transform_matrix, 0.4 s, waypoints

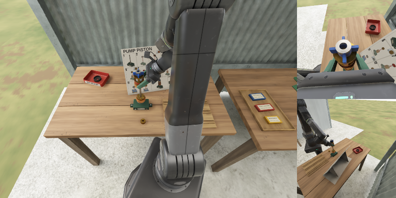R 350 308 1035, -33 63 -71, 89 47 0, 56. Base. Head 26 51. Camera -101 35 1544, 56 28 -78, 44 -90 0
matrix: -0.329 0.885 -0.329 0.350 0.627 0.465 0.625 0.308 0.707 -0.001 -0.708 1.035; gripper: 0.056
base: 0.000 0.000 0.000
head: 0.455 0.891

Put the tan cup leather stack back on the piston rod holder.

matrix: -0.327 0.886 -0.330 0.350 0.626 0.464 0.626 0.308 0.708 -0.002 -0.706 0.984; gripper: 0.046
